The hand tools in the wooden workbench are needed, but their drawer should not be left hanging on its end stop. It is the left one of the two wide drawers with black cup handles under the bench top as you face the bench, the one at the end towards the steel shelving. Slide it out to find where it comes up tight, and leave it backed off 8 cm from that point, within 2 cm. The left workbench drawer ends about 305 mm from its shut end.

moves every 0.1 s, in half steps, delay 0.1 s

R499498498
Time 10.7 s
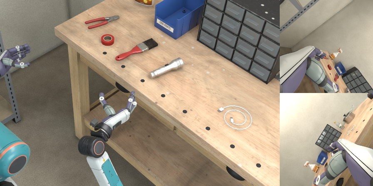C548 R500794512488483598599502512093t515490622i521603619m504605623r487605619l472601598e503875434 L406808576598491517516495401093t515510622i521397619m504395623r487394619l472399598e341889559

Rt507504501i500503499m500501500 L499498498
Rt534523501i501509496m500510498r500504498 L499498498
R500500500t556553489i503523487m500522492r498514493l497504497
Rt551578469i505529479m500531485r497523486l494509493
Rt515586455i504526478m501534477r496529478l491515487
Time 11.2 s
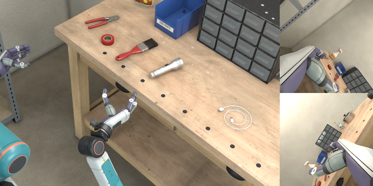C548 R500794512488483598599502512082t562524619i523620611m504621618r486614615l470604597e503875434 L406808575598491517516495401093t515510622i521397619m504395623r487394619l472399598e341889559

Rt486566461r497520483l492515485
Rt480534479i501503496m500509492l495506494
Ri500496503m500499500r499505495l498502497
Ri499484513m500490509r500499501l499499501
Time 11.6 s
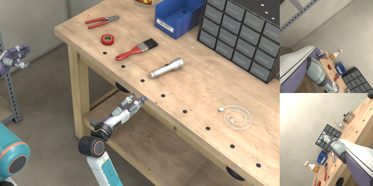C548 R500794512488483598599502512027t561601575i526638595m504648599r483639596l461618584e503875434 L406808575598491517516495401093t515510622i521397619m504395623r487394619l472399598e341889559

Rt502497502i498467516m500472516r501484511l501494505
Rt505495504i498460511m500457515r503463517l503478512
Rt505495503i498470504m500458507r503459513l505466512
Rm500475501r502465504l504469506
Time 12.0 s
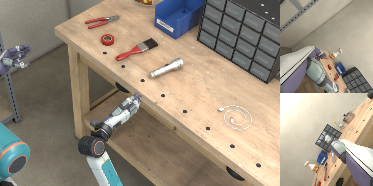C548 R500794512488483598599502512000t561599577i525607611m504620616r484623607l462610591e503875434 L406808575598491517516495401093t515510622i521397619m504395623r487394619l472399598e341889559

Ri499492499m500489499l503482501
Rt501499501i500495499m500495499r500491499
Rl501496499
R498506504501496502500t500500501
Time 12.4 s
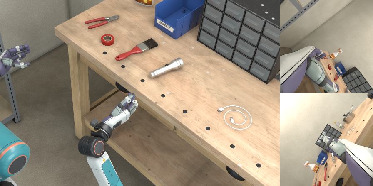C548 R500794512488483598599502512000t564596579i523590610m505594616r486588611l467580597e503875434 L406808576598491517516495401093t515510622i521397619m504395623r487394619l472399598e341889559

R494520513505490504500
R490538525508484509500
R487554536513478513500 L497498499
R490568544517476516500 L503500501
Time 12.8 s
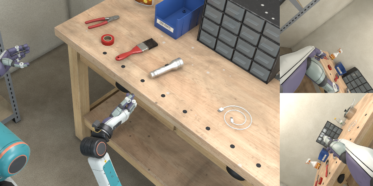C548 R498800517480478596597506522000t565596580i523588610m505593616r486587611l467577596e498886435 L405807575598491517516495401093t515510622i521397619m504395623r487394619l472399598e341889559

R490574549518476517500e448586499 L504500500
R488574550522476520500e442582501
R485574552523478521500e434580508
R484576554524480523500 L499498498
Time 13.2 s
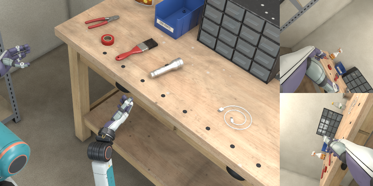C548 R495816527468461586590515541000t565596580i523588610m505593616r486587611l467577596e485904435 L406808575598491516516495401093t515510622i521397619m504395623r487394619l472399598e341889559

R484574557525482525500 L497498502
R485574556525484525500
R485574556523488526500
R486574558524492527500
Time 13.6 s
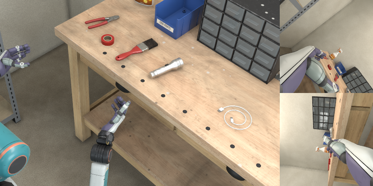C548 R492832539466440573580522556000t565596580i523588610m505593616r486587611l467577596e468917440 L406808576598491517516495401093t515510622i521397619m504395623r487394619l472399598e341889559

R486572558525494529500
R488574557523496530500
R489572558523500530500
R490572563522502531500
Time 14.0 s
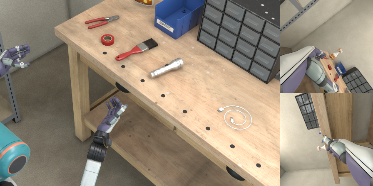C548 R490848552479422559572528563000t565596580i524588610m505593616r486587611l467577596e450923448 L406808576598491517516495401093t515510622i521397619m504395623r487394619l472399598e341889559

R492570564520504532500
R498568565519508531500
R501566570517512532500e458474561
R509556567515512531500e480464562
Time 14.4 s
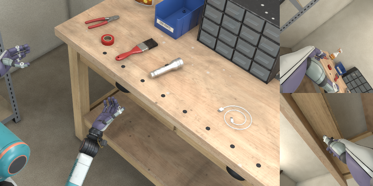C548 R489863566501411545568534565000t565596580i524588610m505593616r486587611l467577596e439920460 L406808576598491517516495401093t515510622i521397619m504395623r487394619l472399598e341889559

R517546562511512529500e499458559
R519532549506512522500e510460550
R519518535502508515500e513466537
R514506519501504509500e508478521
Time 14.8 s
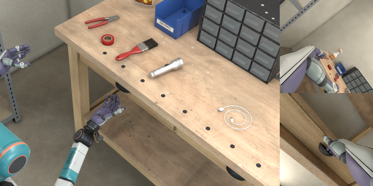C548 R493873578522410537566542562000t564596580i523588610m505593616r486587611l467577596e440911471 L406808576598491517516495401093t515510622i521397619m504395623r487394619l472399598e341889559

R506500506500502504500e503492508
hold
hold
hold
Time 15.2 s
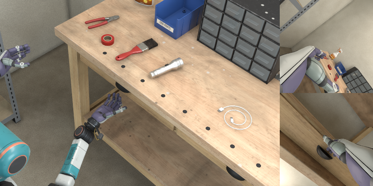C548 R495873579525411537566544561000t564596580i523588610m505593616r486587611l467577596e441910472 L406808576598491517516495401093t515510622i521397619m504395623r487394619l472399598e341889559

hold
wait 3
R508492505
R516488511
R520486518e533476515
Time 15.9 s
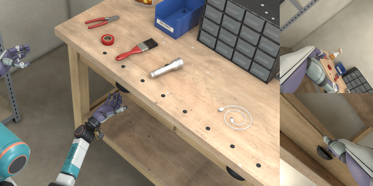C548 R497872581525411537566544561000t564596580i523588610m505593616r486587611l467577596e442908473 L406808576598491517516495401093t515510622i521397619m504395623r487394619l472399598e341889559

R522486520e540470515
R517480516e532474513
R511472510e521482508
R505472504e517490504
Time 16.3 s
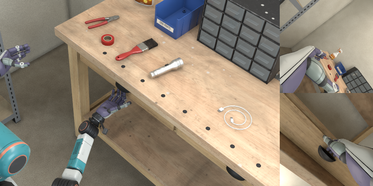C548 R500868584525410537566544561000t564596580i523588610m505591616r486587611l467577596e449903476 L406808576598491517516495401093t515510622i521397619m504395623r487394619l472399598e341889559

R500470500e512494500 L500498500
R498470497m500502500e509496499
R494478494m500502500e507504496
R487488487e504512488
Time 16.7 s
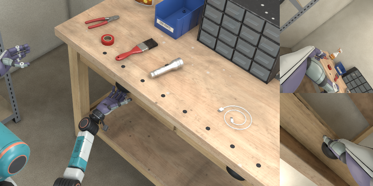C548 R500863584526411537566544561000t564596580i523588610m504593616r486587611l467577596e451903475 L406808576598491516516495401093t515510622i521397619m504395623r487394619l472399598e341889559

R480492479l500499500e502520480
R467494466e500530469 L498498497
R453496454r501492499e500540458
R437498440500500500500i500488500m501496500e499550444
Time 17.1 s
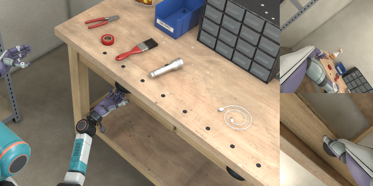C548 R495862579525410536566543562000t564596580i523599610m504597616r485598611l467576596e453908470 L407808576598491517516495401093t515510622i521397619m504395623r487394619l472399598e341889559

R426498430i500485500m501495500r502485499e503550437
R418498421i500484499m501494500r502483499e511546430
R413498413i500483499m500494500r502481499e502544428
R409498410i500482498m500494500r502481498e481548432
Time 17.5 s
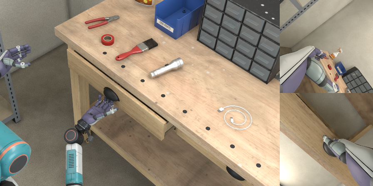C548 R483863566525410536566543562000t564596580i523596609m505594616r486595611l467576596e455914460 L407808576598491516516495401093t515510622i521397619m504395623r487394619l472399598e341889559

R409498410i500483498r502481498e464548435
R409496410i500483498r502481497e459544438
R410496412i500484498r502482497e458540439
R413496413m500501500e454536441
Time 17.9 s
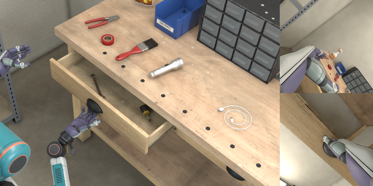C548 R463863547525410536566543562000t564596580i523590609m505590616r486589611l467576596e448925444 L406808576598491516516495401093t515510622i521397619m504395623r487394619l472399598e341889559

R413496413i500485498m500503500r501483497e454532441
R412496411e454528441
R413494413e453524442
R421494417r502484497e455520446
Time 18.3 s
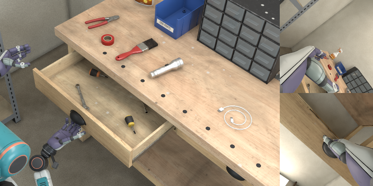C548 R447863530525410536566543561000t564596580i524588609m505592616r486587611l467576596e440931432 L407808576598491516516495401093t515510622i521397619m504395623r487394619l472399598e341889559

R429494427e461514452
R439494436
R447494446i499488498m500501500
R458494455
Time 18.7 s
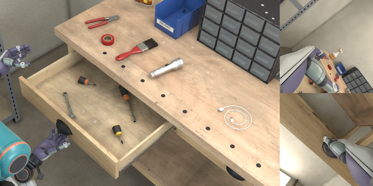C548 R436863520525410536566543561000t564596580i524587609m505592616r487587611l467576596e435932426 L407808576598491517516495401093t515510622i521397619m504395623r487394619l472399598e341889559

R465494463m500501501 L498496497
R471494469
R476494473m500502501 L498496497
Ri500488499
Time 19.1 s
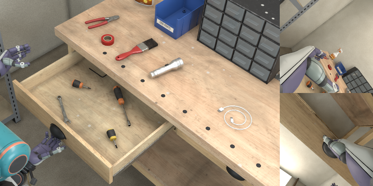C548 R431863514525410536566543561000t564596580i523590610m505593616r486589611l467576596e431933422 L406808576598491517516495401093t515510622i521397619m504395623r487394619l472399598e341889559

R484494482
Rr501482497
Ri500485498m500499500r501481497 L497496495
R489494486i500484498r501480497
R499496498m500499499
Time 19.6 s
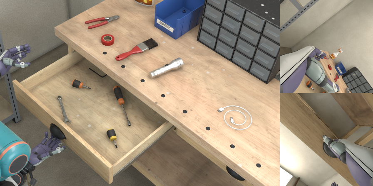C548 R431863514524410535567542562000t564596580i524590610m505594616r486589611l467576596e432933422 L406808576598491517516495401093t515510622i521397619m504395623r487394619l472399598e341889559

R515498512i499484497r502480496 L497496495
R529496527r502483496e514496519
R543494539i499493498m499506501e523494533
R558494556i500496499m499509501r501491498l499506500e531492542
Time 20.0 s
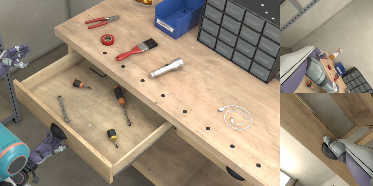C548 R435864519526412539565546561000t564596580i523579608m506584615r487578610l468571596e433933424 L406807575598491517516496401093t515510622i521397619m504395623r487394619l472399598e341889559

R560494559i500499500m498512501r500494498l499507501e536490546
R553494552i500501500m498515501r500496499l499509501e536488539
R545494543i500503501m498516501r500498499l498510501e532488532
R536494532i500504501m497518501r500499499l498511501e527490525
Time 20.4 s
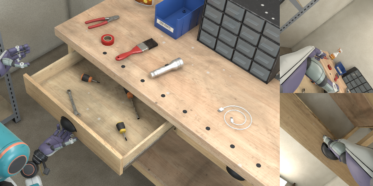C548 R445864528527412539564546561000t564596580i523581609m506584615r487579610l468571596e438931430 L406807575598491516516495401093t515510622i521397619m504395623r487394619l472399598e341889559

R527494525i500505501m497519501r500500499l498512501 L500500500
R519494516i500506500m497521501r500501500l498512500
R515494512m498522500r500502500l500501500
R511494510i500503500m498524500r500503501l501495500
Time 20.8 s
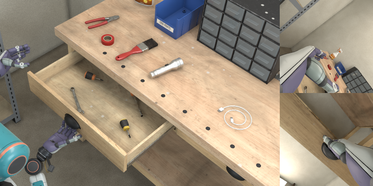C548 R447864530526412539565546561000t564596580i523586610m505585615r487581610l466583596e439931432 L406807575598491517516496401093t515510622i521397619m504395623r487394619l472399598e341889559

R511494510m498525500r500504501l501494500
Rm498527499r500505501
R509494506m497527499 L501500502
R501502497m498525498
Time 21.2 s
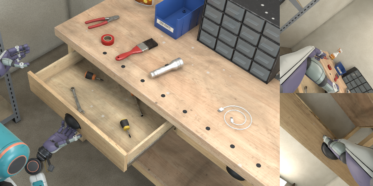C548 R447863530526412539565546561000t564596580i523588610m505591616r487586611l467577596e439931432 L406807575598491517516496401093t515510622i521397619m504395623r487394619l472399598e341889559

R491514489
R492530491
R496540493m499515497
R491542485m500511497
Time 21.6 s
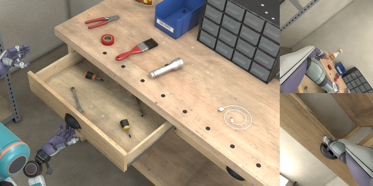C548 R445868528525411537565544561000t564596580i523589610m503604616r487587611l467577596e439931429 L406808575598491517516495401093t515510622i521397619m504395623r487394619l472399598e341889559

R482538471m500507498
R474528450m501496500e498506452
R471518434m501485502e499504442
R472512428m501483502e498502436
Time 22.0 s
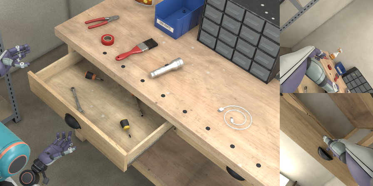C548 R440875518525411537566544561000t564596580i523589610m504605615r487587611l467577596e438933418 L406808576598491516516495401093t515510622i521397619m504395623r487394619l472399598e341889559

R476508430m501488501e497500438
R482504445e498498452
R488500462e502498468
R495500480
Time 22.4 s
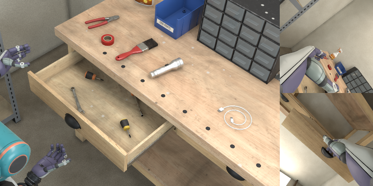C548 R437876507525411537566544561000t564596580i523589610m505593616r487587611l467577596e438932408 L406808576598491516516495401093t515510622i521397619m504395623r487394619l472399598e341889559

R495500492
R497498499 L497498499
R499498503
R500500504 L499500503
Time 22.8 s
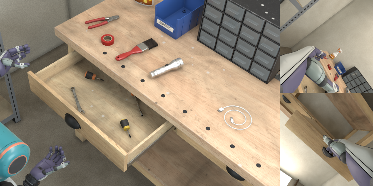C548 R436877505525410537566544561000t564596580i523589610m505593616r487587611l467577596e438932406 L406808575598491516516495401093t515510622i521397619m504395623r487394619l472399598e342889559

hold
hold
R502498499
hold
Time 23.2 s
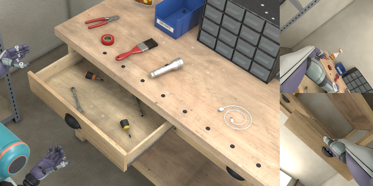C548 R436877506525410537566544562000t564596580i523589610m505593616r487587611l467577596e438932407 L406808576598491517516495401093t515510622i521397619m504395623r487394619l472399598e341889559

L499498498
hold
L500498500
R499500498
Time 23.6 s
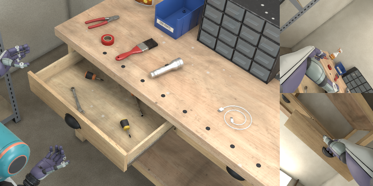C548 R436876506525410537566544561000t564596580i523589610m505593616r487587611l467577596e438932407 L406808575598491516516495401093t515510622i521397619m504395623r487394619l472399598e341889559

hold
hold
hold
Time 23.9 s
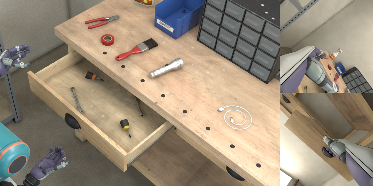C548 R436877506525410537566544561000t564596580i523589610m505593616r487587611l467577596e438932407 L406807576598491516516495401093t515510622i521397619m504395623r487394619l472399598e341889559

L499500498
hold
hold
hold
hold
hold
hold
hold
hold
L500498500
R500498500
hold
hold
hold
hold
hold
hold
R501500497
hold
hold
hold
hold
L497500499
hold
hold
hold
L499498498
hold
hold
R501500502 L500498500
L498498501
R501498502
hold
hold
hold
hold
hold
hold
hold
hold
hold
hold
hold
hold
hold
hold
R499500498
hold
hold
hold
hold
hold
hold
hold
hold
hold
hold
hold
hold
hold
hold
hold
R499498498
L497498499
R500500500
R500500500
hold
hold
R500498500
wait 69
done
